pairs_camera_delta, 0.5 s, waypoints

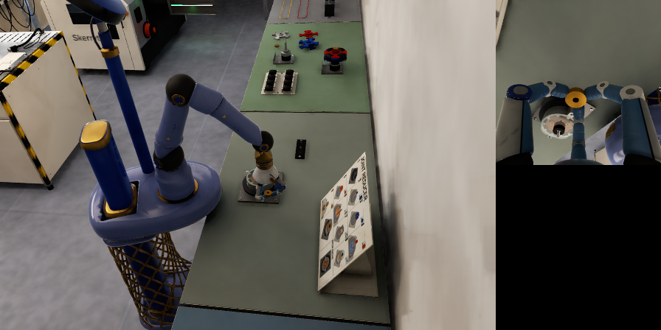R 73 115 1594, 9 77 63, -99 4 9, 23, tips 0 -24 133, 15 9 132, -15 10 132. Base. Camera 1249, -9 -76 -65

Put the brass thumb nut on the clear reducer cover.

position x=-17 y=-79 z=+96 rotation rx=-3.0 ry=-32.5 rz=-27.1 grip=-15 thumb thumb_x=+0 thumb_y=+9 thumb_z=-4 index index_x=-10 index_y=-7 index_z=-7 middle middle_x=+10 middle_y=-8 middle_z=-7 | base forward=+0 left=+0 turn_left=+0.0
